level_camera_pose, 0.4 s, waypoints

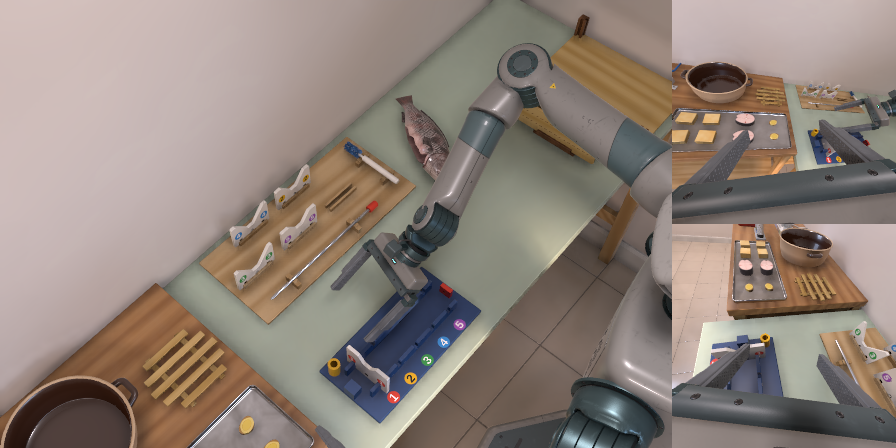R -10 1494 763, -61 71 -34, -49 -1 87, 124. L -106 1308 388, -40 60 70, 66 -35 67, 128. Base. Camera 1619, -3 84 55, 100 3 0
R497874441439571466451499587124 L473827347460560570566465567128 B500500500

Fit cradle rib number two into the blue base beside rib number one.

R485874475428569499497498600124
